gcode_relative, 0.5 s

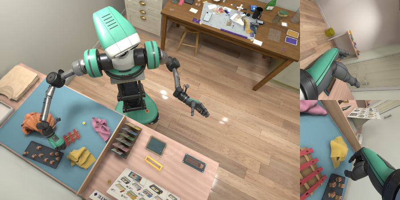R 495 -548 139, 32 -26 -91, 64 76 0, 16, tips 15 25 125, 15 69 125, 7 43 74, -10 40 66, -21 39 60. L 483 451 329, 98 -2 18, -7 -96 27, 96, tips 15 12 123, 21 -106 124, 4 -106 125, -13 -107 122, -28 -104 102. Base. Camera 786 66 1390, -40 6 -91, 17 99 -1

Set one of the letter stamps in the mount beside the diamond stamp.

T1 G91 G1 X6.9 Y-73.4 Z-39.1 A-1.4 B-1.5 C-19.5 S16.3
